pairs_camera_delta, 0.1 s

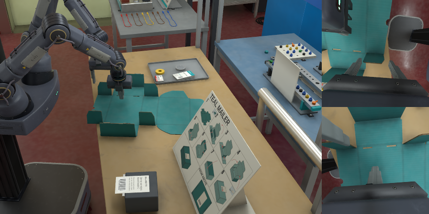R -189 -52 1725, 1 67 74, 100 2 -4, 0. L -286 -130 1774, 0 83 56, -100 -3 4, 80. Base. Camera 977, 0 -83 -56

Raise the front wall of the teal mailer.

R: position x=-1 y=+1 z=+1 rotation rx=+0.1 ry=+0.2 rz=+0.1 | L: position x=+0 y=+2 z=+1 rotation rx=+0.0 ry=+0.2 rz=+0.1 grip=+3 | base forward=+0 left=+0 turn_left=+0.0
